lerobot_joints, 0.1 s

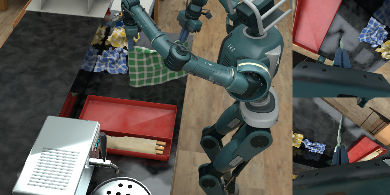R joints 131 23 -88 113 116 -86 48, 334 -11 258, 27 11 -96, -67 73 -11, 3. L joints 111 9 -84 51 100 -110 -118, 551 73 258, 1 0 -100, 30 -95 0, 3. Torso joints 417. Base. Camera 271 1597 1359, 10 -73 -67, -99 -14 1
{"right_j1.pos": 130.9, "right_j2.pos": 23.3, "right_j3.pos": -87.5, "right_j4.pos": 113.2, "right_j5.pos": 116.1, "right_j6.pos": -86.0, "right_j7.pos": 48.2, "right_grip.pos": 3, "left_j1.pos": 111.4, "left_j2.pos": 8.8, "left_j3.pos": -83.6, "left_j4.pos": 50.9, "left_j5.pos": 100.3, "left_j6.pos": -110.2, "left_j7.pos": -117.7, "left_grip.pos": 2, "t1.pos": 417.2, "forward.pos": 0.0, "left.pos": 0.0, "turn_left.pos": 0.0}

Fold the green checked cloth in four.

{"right_j1.pos": 132.7, "right_j2.pos": 17.3, "right_j3.pos": -88.6, "right_j4.pos": 108.9, "right_j5.pos": 117.2, "right_j6.pos": -85.6, "right_j7.pos": 52.7, "right_grip.pos": 3, "left_j1.pos": 111.5, "left_j2.pos": 9.4, "left_j3.pos": -83.6, "left_j4.pos": 50.2, "left_j5.pos": 100.0, "left_j6.pos": -111.0, "left_j7.pos": -122.5, "left_grip.pos": 3, "t1.pos": 416.2, "forward.pos": 0.1, "left.pos": 0.2, "turn_left.pos": 0.0}
